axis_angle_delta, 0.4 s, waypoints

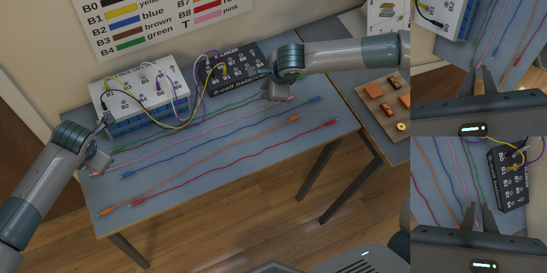R 659 -189 90, 31 1 -95, 87 -42 27, 20. L 626 340 139, 27 0 -96, -82 -52 -24, 20. Base. Camera 120 213 1101, 42 -16 -89, -40 -92 -3

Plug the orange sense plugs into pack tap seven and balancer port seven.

right position: -5.9 -5.5 -1.5; rotation: -0.72 0.47 0.51 34.4
left position: -7.2 2.9 -5.1; rotation: 0.71 0.54 -0.45 32.5
base: 0.0 0.0 0.0
